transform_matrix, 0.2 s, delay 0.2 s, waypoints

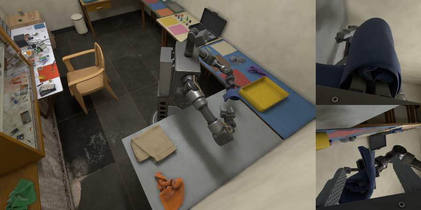R 453 -177 896, 11 97 -22, -99 11 -1, 77. L 495 -85 962, -12 -99 -2, -1 -2 100, 8. Base. Camera -115 -977 2038, -3 56 -83, 100 7 1
right matrix: -0.020 -0.994 0.112 0.453 -0.223 0.113 0.968 -0.177 -0.975 -0.006 -0.224 0.896; gripper: 0.077
left matrix: 0.993 -0.013 -0.116 0.495 -0.116 -0.017 -0.993 -0.085 0.011 1.000 -0.018 0.962; gripper: 0.008
base: 0.000 0.000 0.000

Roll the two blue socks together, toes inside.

right matrix: -0.010 -0.994 0.112 0.453 -0.163 0.112 0.980 -0.175 -0.987 -0.008 -0.163 0.895
left matrix: 0.977 -0.175 -0.118 0.495 -0.118 0.014 -0.993 -0.084 0.175 0.985 -0.007 0.963; gripper: 0.009
base: 0.000 0.000 0.001
